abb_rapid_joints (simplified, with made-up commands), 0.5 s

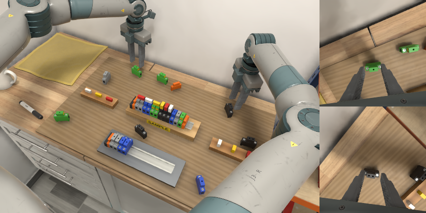R joints 91 26 -96 58 -86 85 -95, 780 -250 90, 1 0 -100, -79 -61 0, 44. L joints 94 21 -106 56 -79 81 24, 783 206 87, 0 0 -100, -17 -99 0, 44. Torso joints 730. Base. Camera 120 -258 748, 57 29 -77, 49 -87 4
T_ROB_R: MoveAbsJ [90.9,26.1,-96.5,58.1,-86.5,84.8,-95.5], v10, fine, tool0;
T_ROB_R: g_MoveTo 43.6;
T_ROB_L: MoveAbsJ [94.3,20.8,-105.6,55.7,-78.8,80.7,23.6], v10, fine, tool0;
T_ROB_L: g_MoveTo 43.8;
Set_torso [730.0];
Set_base [0.0,0.0,0.0];

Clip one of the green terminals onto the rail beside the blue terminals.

T_ROB_R: MoveAbsJ [90.9,25.9,-96.4,58.0,-86.5,84.8,-95.4], v10, fine, tool0;
T_ROB_L: MoveAbsJ [93.3,20.9,-105.9,56.3,-79.3,79.5,24.1], v20, fine, tool0;
Set_base [0.1,0.1,0.0];
